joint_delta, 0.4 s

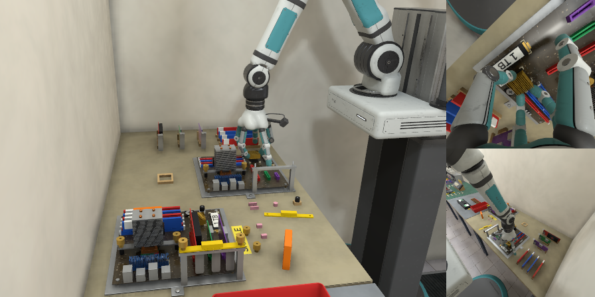R joints 2 24 131 0 25 -2, 446 -15 842, 0 0 -100, 100 -2 0, 36, tips 0 -26 146, 89 -29 145, 16 21 146, -15 21 146, -96 -31 143. Torso joints 673. Base. Camera 760 1122 1332, -17 -91 -38, -98 18 1

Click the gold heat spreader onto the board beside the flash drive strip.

R500510499499489501485t500510495i500500500m498492497r502492497l500500500 B500500500
